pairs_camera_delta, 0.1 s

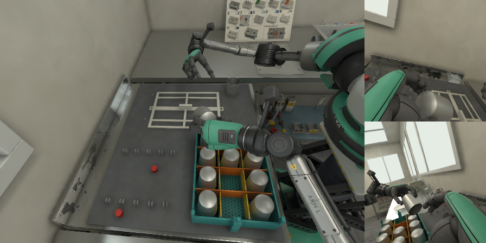R 83 -166 698, 46 86 -23, -72 21 -66, 76, tips 15 1 124, 24 92 125, 6 92 126, -10 40 66, -22 39 59. L 73 -5 545, -13 -24 96, 99 -8 11, 44, tips 15 -16 124, 24 -75 125, 6 -76 125, -10 -43 56, -22 -42 51. Base. Camera 624, -7 -66 -74

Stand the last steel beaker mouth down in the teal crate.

R: position x=+32 y=-13 z=+30 rotation rx=+7.0 ry=-14.1 rz=+1.3 grip=+1 thumb thumb_x=+0 thumb_y=+0 thumb_z=+0 index index_x=+0 index_y=+0 index_z=+0 middle middle_x=+0 middle_y=+1 middle_z=+0 ring ring_x=+0 ring_y=+0 ring_z=+0 little little_x=+1 little_y=-1 little_z=+0 | L: position x=+16 y=+25 z=-7 rotation rx=-14.3 ry=+3.6 rz=+8.2 grip=-15 thumb thumb_x=+2 thumb_y=-22 thumb_z=-4 index index_x=-1 index_y=+12 index_z=-2 middle middle_x=+0 middle_y=+11 middle_z=-3 ring ring_x=+0 ring_y=+0 ring_z=+0 little little_x=+1 little_y=+1 little_z=+1 | base forward=+0 left=+0 turn_left=+0.0
